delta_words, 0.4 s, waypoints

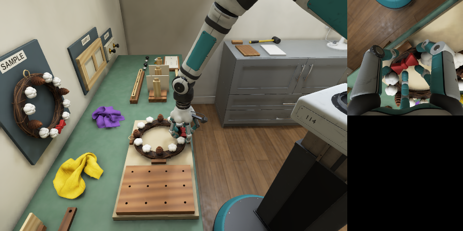R 35 583 607, 0 100 0, -100 0 -2, 50, tips 0 -35 146, 49 -16 146, 19 27 146, -18 25 146, -47 -15 146. Base. Camera 649, -1 62 78, 100 1 0

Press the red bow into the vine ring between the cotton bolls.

R right 0 open 17t500494500i501500501m505507501r493509501l499499500 B500500500
